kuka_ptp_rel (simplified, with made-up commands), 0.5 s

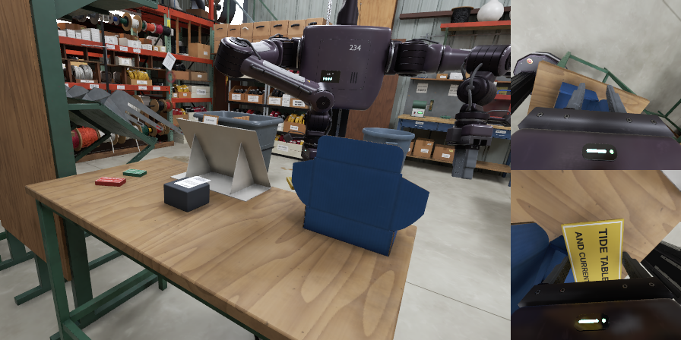R joints 83 21 -114 123 -71 -20 83, 269 -60 124, -1 -1 -100, -96 -30 1, 94. L joints 92 83 -97 128 -77 -11 44, 396 324 240, 21 0 -98, 98 1 21, 40. Torso joints 893. Base. Camera 1190 -50 427, -94 -20 -29, -23 97 6

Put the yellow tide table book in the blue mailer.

R: PTP_REL {A1 -1.19, A2 -21.05, A3 3.81, A4 -25.62, A5 -0.28, A6 8.78, A7 25.43}
R: GRIP(84.7)
L: PTP_REL {A1 -0.05, A2 -0.11, A3 -0.04, A4 0.05, A5 0.02, A6 -0.11, A7 0.14}
